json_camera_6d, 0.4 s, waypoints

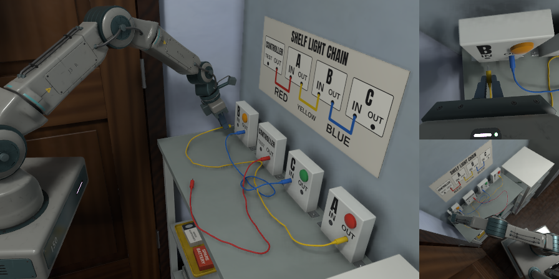R 53 -53 1261, 38 72 58, 34 47 -81, 11. Base. Camera 637, 1 -87 -49
{"arm": {"position": [0.053, -0.053, 1.261], "rotation": [0.860, -0.505, 0.069, 0.343, 0.475, -0.810], "gripper": 0.011}, "base": [0.000, 0.000, 0.000]}

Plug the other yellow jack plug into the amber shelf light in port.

{"arm": {"position": [0.060, -0.054, 1.263], "rotation": [0.858, -0.509, 0.075, 0.352, 0.473, -0.808], "gripper": 0.005}, "base": [0.000, 0.000, 0.000]}
